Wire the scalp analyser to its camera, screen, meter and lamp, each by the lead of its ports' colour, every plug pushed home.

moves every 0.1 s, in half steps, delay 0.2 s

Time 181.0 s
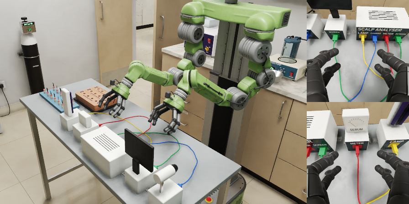C528 R452669555446569452434500575080t518452646i518548646m482547646r482453646e542656631 L515662508447569451432500573080t518548646i518452646m482452647r482547646e611656565

R563450557 L531476529
R558454555 L529480525
R537470535 L519488516
hold
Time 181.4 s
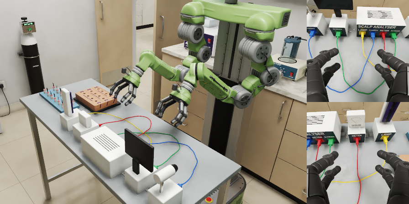C528 R465658567446569452434500575080t518452646i518548646m482548647r482452646e551655639 L522656514447569451432500573080t518548646i518452646m482452647r482548646e616655568

hold
hold
hold
hold
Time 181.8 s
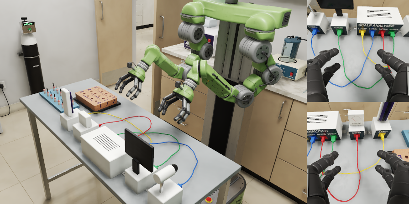C528 R468656569446569452434500575080t518452646i518548646m482548647r482452646e552654640 L523656516447569451432500573080t518548646i518452646m482452647r482548646e617655568

L503498503
L503498503
hold
hold
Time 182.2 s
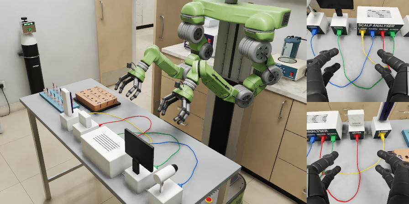C528 R468656569446569452434500575080t518452646i518548646m482548647r482452646e552654640 L523656516447569451432500573080t518548646i518452646m482452647r482548646e617655568

hold
hold
hold
hold
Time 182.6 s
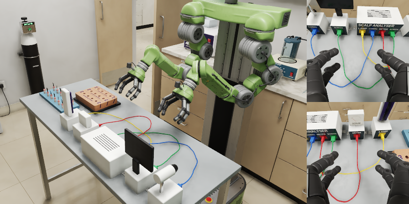C528 R468656569446569452434500575080t518452646i518548646m482548647r482452646e552654640 L523656516447569451432500573080t518548646i518452646m482452647r482548646e617655568

hold
hold
hold
hold
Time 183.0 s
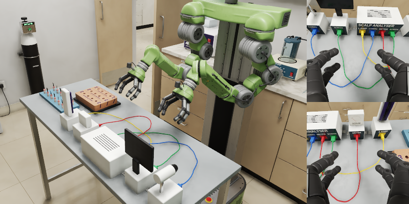C528 R468656569446569452434500575080t518452646i518548646m482548647r482452646e552654640 L523656516447569451432500573080t518548646i518452646m482452647r482548646e617655568

hold
hold
hold
hold
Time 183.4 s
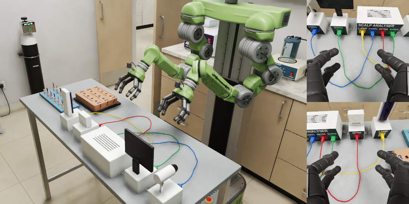C528 R468656569446569452434500575080t518452646i518548646m482548647r482452646e552654640 L523656516447569451432500573080t518548646i518452646m482452647r482548646e617655568

done
